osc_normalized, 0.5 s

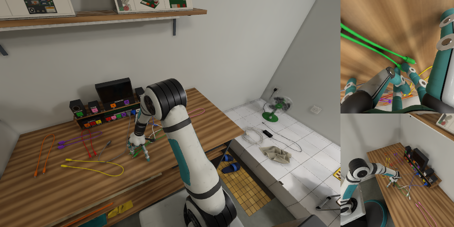R 546 172 12, -6 34 -94, -18 92 35, 27, tips 0 28 100, 112 -36 129, 11 14 149, -11 14 149, -112 -36 129. Base. Camera 17 154 783, 67 -30 -68, -41 -91 0

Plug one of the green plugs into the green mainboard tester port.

[0.002, 0.002, 0.052, 0.000, 0.000, 0.000, 0.88, 0.000, 0.000, 0.000, 0.000, 0.000, 0.000, -0.006, 0.011, -0.001, 0.002, 0.010, 0.000, 0.000, 0.000, 0.000, 0.000, 0.000, 0.000]
